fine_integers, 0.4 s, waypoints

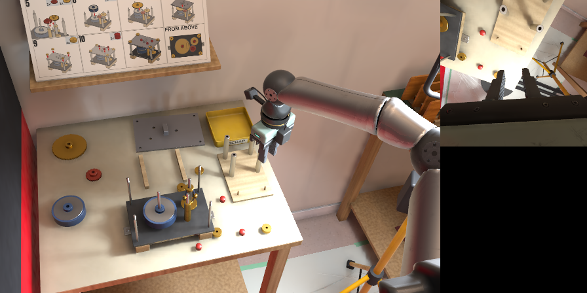R 599 77 185, -1 -1 -100, 50 -87 0, 28. Base. Camera -133 447 1100, 63 -21 -74, -25 -97 6
59912,7721,18545,30319,8131,-195,2849,0,0,0

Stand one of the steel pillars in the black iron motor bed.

68270,13937,14277,29796,7966,-2582,2621,1,-16,0
